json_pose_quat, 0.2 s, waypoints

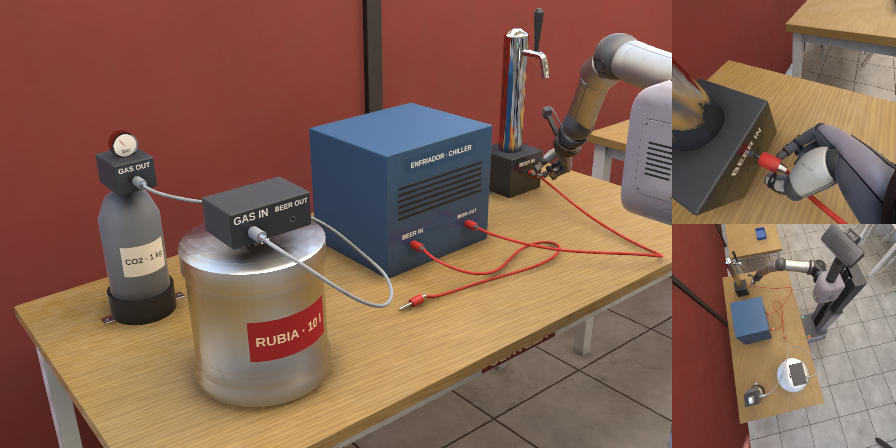R 624 -404 63, 64 37 -67, -2 -87 -50, 11, tips 11 23 104, 13 56 105, 6 38 53, -8 36 46. Base. Camera -499 1092 749, 73 -55 -41, -62 -79 -4
{"arm": {"position": [0.624, -0.404, 0.063], "rotation": [0.238, -0.909, 0.098, -0.327], "gripper": 0.011, "thumb": [0.011, 0.023, 0.104], "index": [0.013, 0.056, 0.105], "middle": [0.006, 0.038, 0.053], "ring": [-0.008, 0.036, 0.046]}, "base": [0.000, 0.000, 0.000]}

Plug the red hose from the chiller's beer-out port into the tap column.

{"arm": {"position": [0.615, -0.403, 0.063], "rotation": [0.239, -0.912, 0.101, -0.318], "gripper": 0.012, "thumb": [0.012, 0.022, 0.104], "middle": [0.006, 0.037, 0.059], "ring": [-0.008, 0.035, 0.050]}, "base": [0.000, 0.000, -0.001]}
